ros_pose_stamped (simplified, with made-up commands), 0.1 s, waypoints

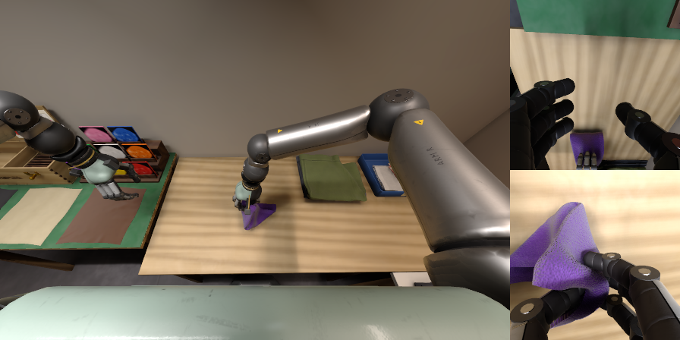R 439 44 875, 0 19 -98, -4 98 19, 9, tips 0 -14 144, 23 -2 145, 0 13 147, -23 0 145. L 439 422 998, 3 -24 -97, 100 -1 4, 43, tips 0 31 145, 23 -29 147, 0 -30 146, -23 -29 146. Base. Head 0 52. Camera 130 2 1493, 61 0 -79, 0 -100 0
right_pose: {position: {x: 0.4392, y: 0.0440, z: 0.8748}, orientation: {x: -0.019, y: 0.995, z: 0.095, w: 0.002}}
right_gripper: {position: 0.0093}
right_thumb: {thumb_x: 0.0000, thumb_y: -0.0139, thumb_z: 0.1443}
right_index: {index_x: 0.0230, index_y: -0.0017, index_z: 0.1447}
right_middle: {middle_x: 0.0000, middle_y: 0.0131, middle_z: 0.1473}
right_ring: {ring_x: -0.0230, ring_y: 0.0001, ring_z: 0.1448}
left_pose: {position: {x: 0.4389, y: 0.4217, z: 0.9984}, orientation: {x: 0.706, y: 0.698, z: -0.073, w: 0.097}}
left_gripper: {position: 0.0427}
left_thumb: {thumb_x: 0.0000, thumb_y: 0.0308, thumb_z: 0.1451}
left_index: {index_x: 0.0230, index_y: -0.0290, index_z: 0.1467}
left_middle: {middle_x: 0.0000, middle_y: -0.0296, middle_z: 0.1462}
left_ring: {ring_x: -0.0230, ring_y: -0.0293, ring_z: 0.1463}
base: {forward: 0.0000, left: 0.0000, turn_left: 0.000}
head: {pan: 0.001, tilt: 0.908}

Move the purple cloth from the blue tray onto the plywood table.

right_pose: {position: {x: 0.4392, y: 0.0520, z: 0.8688}, orientation: {x: -0.019, y: 0.995, z: 0.099, w: 0.007}}
right_gripper: {position: 0.0005}
right_thumb: {thumb_x: 0.0000, thumb_y: 0.0119, thumb_z: 0.1301}
right_index: {index_x: 0.0230, index_y: -0.0116, index_z: 0.1386}
right_middle: {middle_x: 0.0000, middle_y: -0.0041, middle_z: 0.1402}
right_ring: {ring_x: -0.0230, ring_y: -0.0099, ring_z: 0.1397}
left_pose: {position: {x: 0.4390, y: 0.4220, z: 0.9985}, orientation: {x: 0.707, y: 0.698, z: -0.068, w: 0.096}}
left_gripper: {position: 0.0426}
left_thumb: {thumb_x: 0.0000, thumb_y: 0.0314, thumb_z: 0.1452}
left_index: {index_x: 0.0230, index_y: -0.0288, index_z: 0.1469}
left_middle: {middle_x: 0.0000, middle_y: -0.0303, middle_z: 0.1457}
left_ring: {ring_x: -0.0230, ring_y: -0.0295, ring_z: 0.1464}
base: {forward: 0.0001, left: -0.0001, turn_left: 0.000}
head: {pan: -0.005, tilt: 0.907}
